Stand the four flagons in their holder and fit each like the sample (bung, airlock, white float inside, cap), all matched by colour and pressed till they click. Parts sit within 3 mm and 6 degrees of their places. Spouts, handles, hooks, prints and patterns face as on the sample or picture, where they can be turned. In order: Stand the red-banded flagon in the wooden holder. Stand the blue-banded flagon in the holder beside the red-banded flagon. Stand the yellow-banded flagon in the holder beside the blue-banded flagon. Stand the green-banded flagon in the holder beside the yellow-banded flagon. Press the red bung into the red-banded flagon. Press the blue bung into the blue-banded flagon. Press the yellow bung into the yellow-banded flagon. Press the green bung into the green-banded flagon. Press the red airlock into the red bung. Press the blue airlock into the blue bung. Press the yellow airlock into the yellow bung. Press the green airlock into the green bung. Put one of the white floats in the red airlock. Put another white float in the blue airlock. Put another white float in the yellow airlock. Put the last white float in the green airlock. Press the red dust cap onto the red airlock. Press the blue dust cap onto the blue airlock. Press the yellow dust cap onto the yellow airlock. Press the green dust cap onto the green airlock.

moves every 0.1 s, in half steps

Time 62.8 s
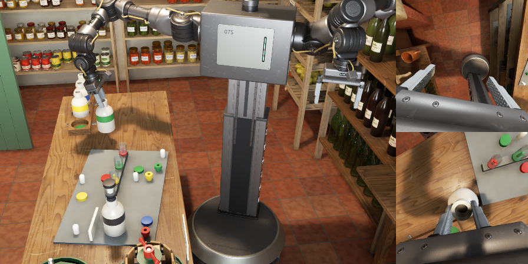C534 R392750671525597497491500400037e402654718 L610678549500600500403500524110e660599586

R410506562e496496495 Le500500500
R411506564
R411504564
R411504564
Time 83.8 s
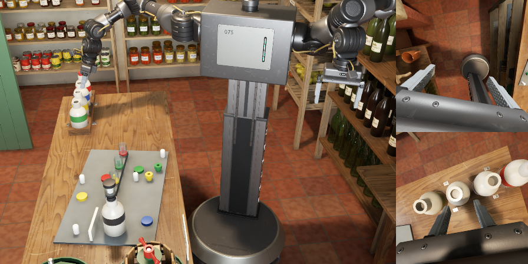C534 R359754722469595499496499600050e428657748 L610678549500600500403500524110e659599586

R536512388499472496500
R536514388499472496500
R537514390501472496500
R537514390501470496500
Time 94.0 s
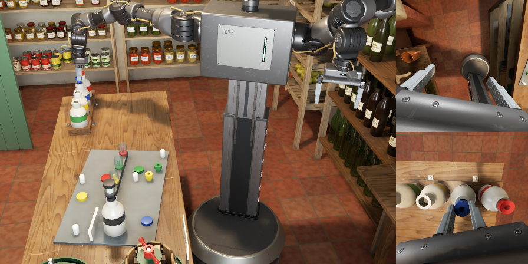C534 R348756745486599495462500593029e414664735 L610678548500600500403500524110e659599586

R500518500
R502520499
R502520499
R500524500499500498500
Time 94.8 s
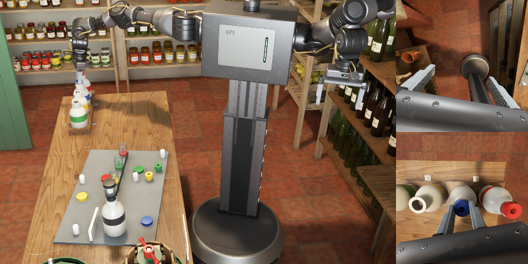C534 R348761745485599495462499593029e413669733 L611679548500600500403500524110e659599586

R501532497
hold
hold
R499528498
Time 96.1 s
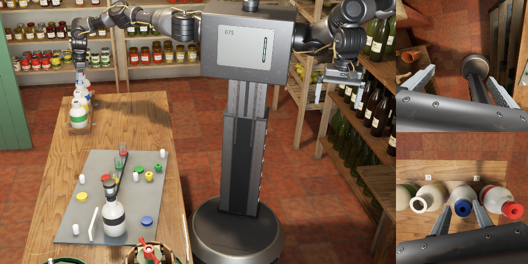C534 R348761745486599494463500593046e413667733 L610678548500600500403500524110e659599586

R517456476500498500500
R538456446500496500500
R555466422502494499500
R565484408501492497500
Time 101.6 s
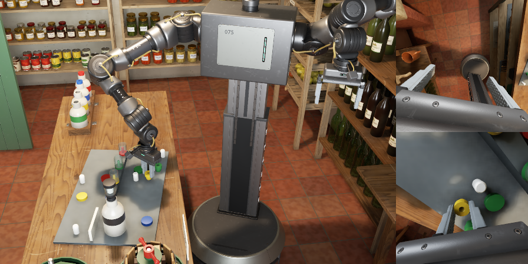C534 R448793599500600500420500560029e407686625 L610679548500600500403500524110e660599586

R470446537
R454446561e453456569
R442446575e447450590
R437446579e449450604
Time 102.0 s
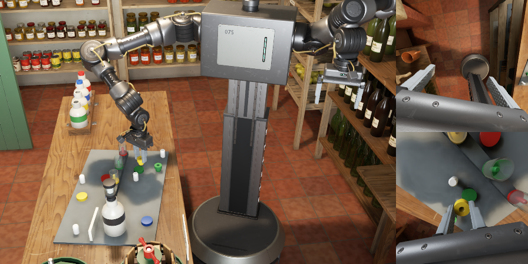C534 R438780611500600500420500560029e398677638 L610678548500600500403500524110e659599586

R437446581e458454612
R437446581e464456620
R439450580500500500500
R437458581
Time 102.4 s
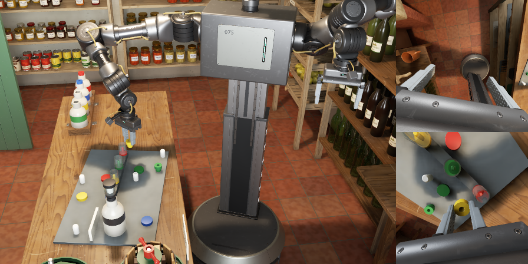C534 R426770628500600500420500560029e391669662 L610679548500600500403500524110e660599586

R434466584
R433476586
R429478587
R431480587
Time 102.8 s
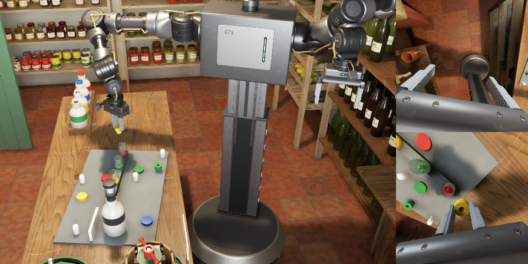C534 R411764645500600500420500560029e392664690 L610678549500600500403500524110e659599586

R431478587
R431480587
R431478587e543488602
R431480589e540492586
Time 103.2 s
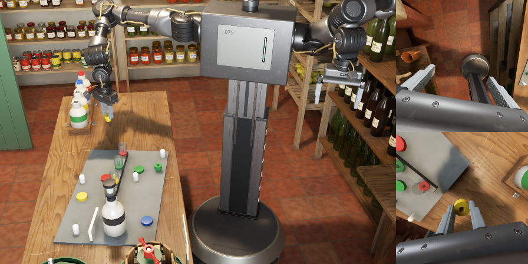C534 R397760663500600500420500560029e399660713 L610679548500600500403500524110e659599586

R430480589e542492575
R431480587e539490563
R431478587
R431478587
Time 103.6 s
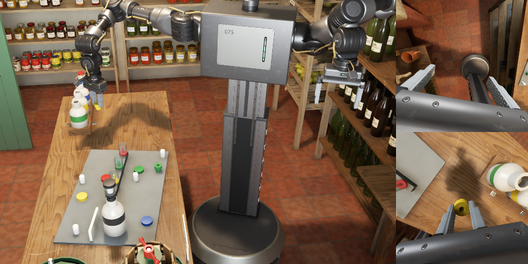C534 R383756681500600500420501560029e408658727 L610678549500600500403500524110e660599586

R431478587500502500500
R431480587
R431480587
R431480587
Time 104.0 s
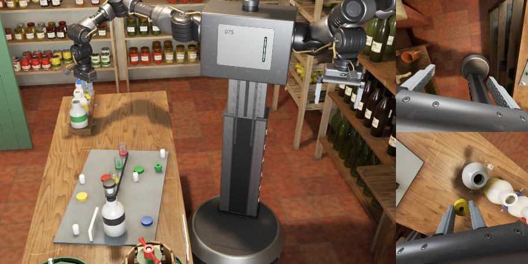C534 R369751699501600499421501561029e411654732 L610678549500600500403500524110e660599586

R431484587e496492495
R432492584e489500487
R440502576e483504478
R449512564e480510477
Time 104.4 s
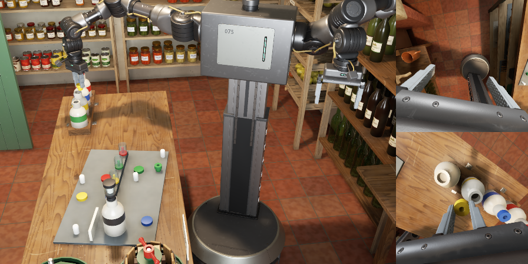C534 R356750716501600499421501561029e410653729 L610678548500600500403500524110e660599586

R464516545
R477520528
R487512512
hold
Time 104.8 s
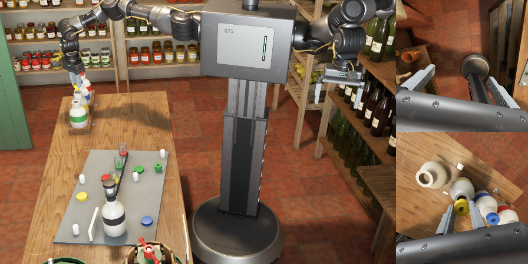C534 R351753721500600500421500561029e407656725 L610678548500600500403500524110e660598586

hold
hold
hold
R500510500
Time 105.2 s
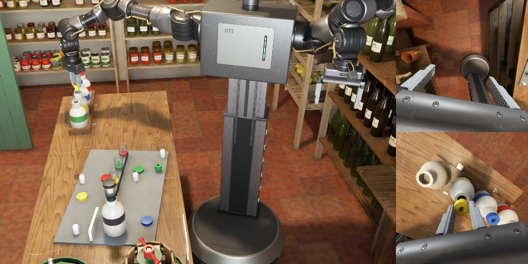C534 R351753721500600500421500561029e406656725 L610678548500600500403500524110e660598586

R500520500
R500522500
R500520500
R500520500
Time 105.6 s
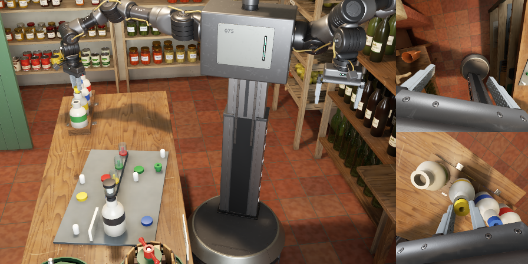C534 R351758721500600500421500561029e406658724 L610678548500600500403500524110e660598586

R501522497
R502520499
R500522500
R500524500
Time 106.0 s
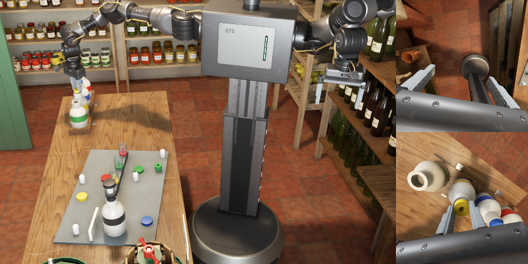C534 R351760721499600500421500561029e405660723 L611679548500600500403500524110e660598585

R500528500
R500534500
R500534500501500497500
R500532500
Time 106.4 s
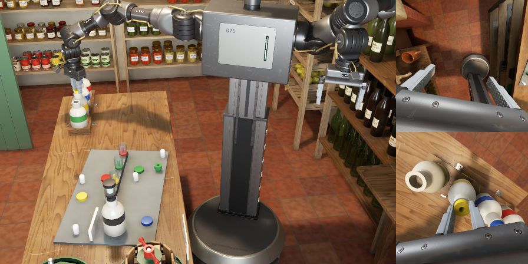C534 R351761721499600500421499561029e405661722 L611679548499600500403499524110e660598585

hold
hold
R500516500
R500502500499498498517
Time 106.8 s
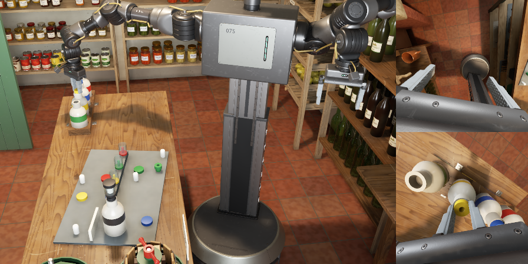C534 R351761721499600500421499561029e405661723 L611679548500600500403500524110e660598585

R500500500
R500500500499500498500
R502500499
hold
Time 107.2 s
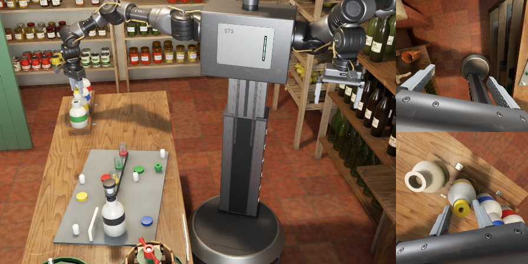C534 R351761721500600500421500561046e405660723 L610678548500600500403500524110e660598586

hold
R500496500
R503478497
R513460489
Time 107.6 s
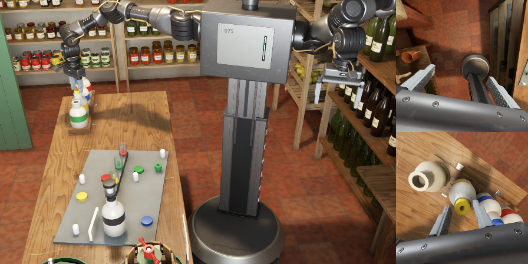C534 R352759721500600500421500561046e406659724 L610678549500600500403500524110e660598586

R535452466
R557458442500498500500
R573478427
R578502423500496500504
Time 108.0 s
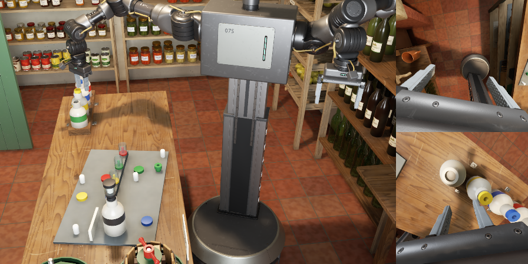C534 R364752709499600500420499560046e411653732 L610678548500600500403500524110e660598586

R579518418e514514517
R579526418499498498500e504520507
R579528418499496498500e496524495
R579528418
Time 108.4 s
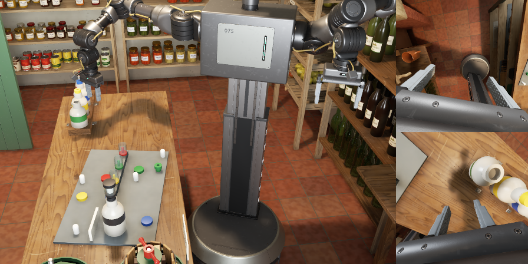C534 R380757692499600501419499558050e413657733 L610678549500600500403500524110e660598586

R581526418499496498500
R579526418499496498500
R579528418499496498500
R580528420500496500500e464522444
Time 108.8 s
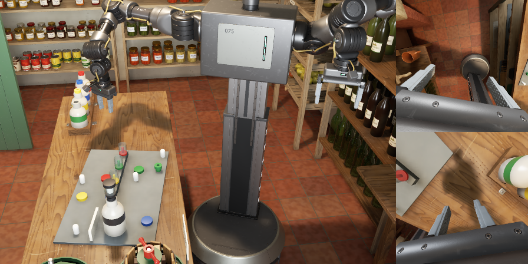C534 R394762677500600501418499557050e407660726 L610678548500600500403500524110e660598586

R580526420500496500500
R579526418497496499500
R578526421499496498500
R578526421500496500500
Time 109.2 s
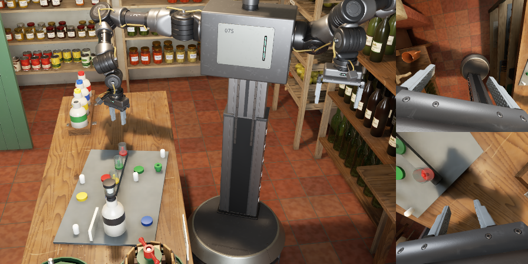C534 R410767661500600500416499554050e398663709 L610678549500600500403500524110e660598586

R579526418500496500500
R581526418499496498500
R583526417499496498500e481530347
R582526420e496538348
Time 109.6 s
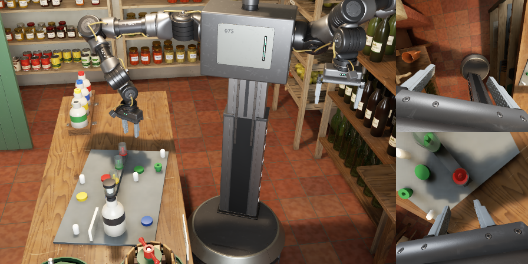C534 R429774642500600501414499552050e391666678 L610679548500600500403500524110e660598586

R582528420499496498500
R579526418
R578526421500498500500
R576524422500498500500
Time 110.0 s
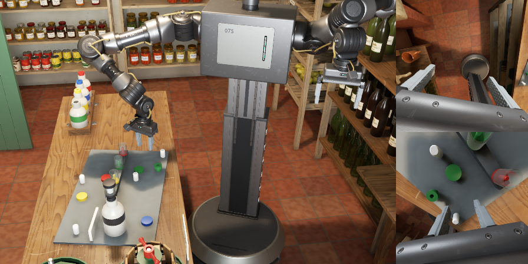C534 R443779628500600501414500550050e395675647 L610678548500600500403500524110e660598586

R570522428
R559520440500498500500e544544425
R543520457e531552465
R528520475e520544485
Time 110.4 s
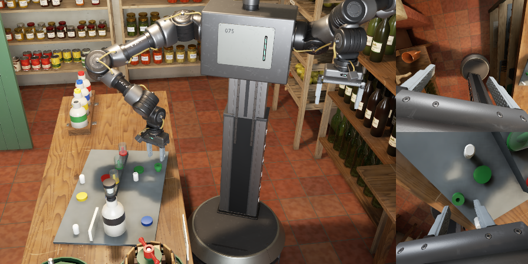C534 R456784614500600501413499549050e404684630 L610679548500600500403500524110e660598586

R511514488
hold
hold
R500498500
hold
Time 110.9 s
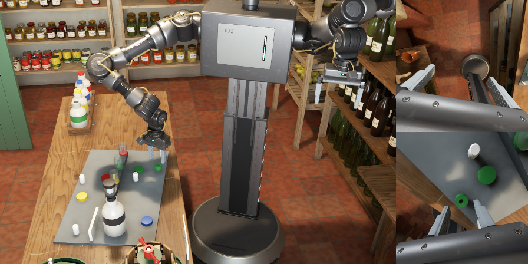C534 R457785613500600501413500549050e405686629 L610678548500600500403500524110e660598586

R500512500
R500536500
R500548500
R502544499
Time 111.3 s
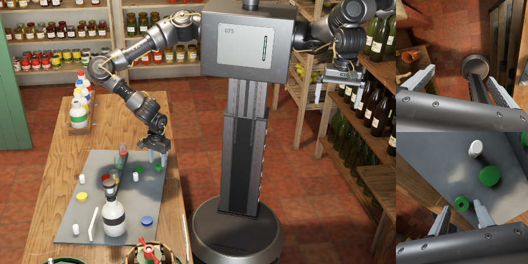C534 R457789613500600501413499549050e406690629 L610678548500600500403500524110e660598586

R502528499
R501512502
R501502502497500499500
hold
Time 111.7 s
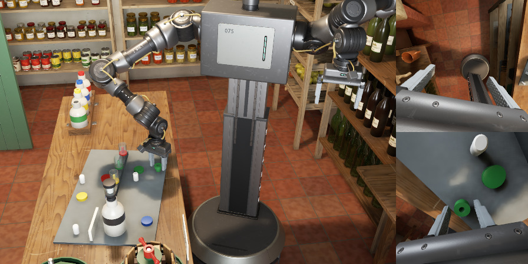C534 R457794613500600500413500549050e407693630 L610679548500600500403500524110e660598586

R500500500500500500467
R500500500
hold
hold
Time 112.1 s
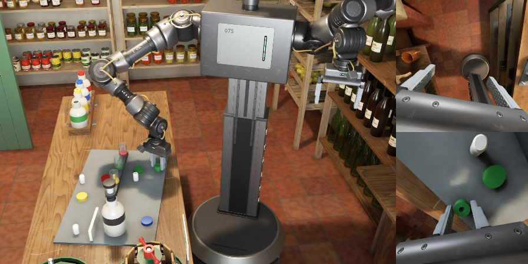C534 R457794613500600500413500549031e407693630 L610678548500600500403500524110e660598586

hold
hold
hold
hold
R495478504
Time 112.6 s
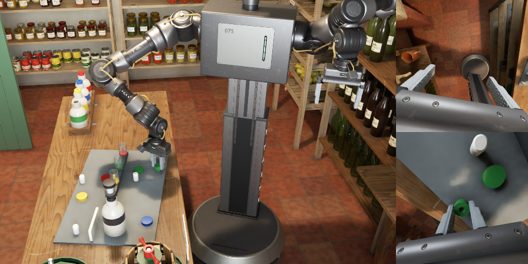C534 R457794613500600500413500549030e407692630 L610678548500600500403500524110e660598586

R485458513
R463448530
R440450548e451446570
R425448561
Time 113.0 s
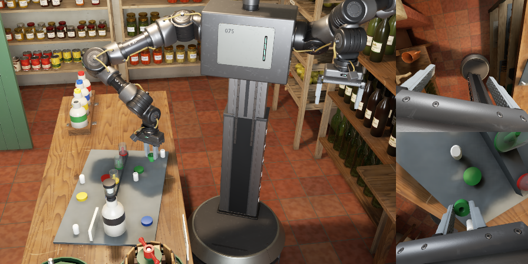C534 R448784620500600500413500549030e400685639 L610679548500600500403500524110e660598586

R424448564500498500500
R422448564
R424450564
R424452564
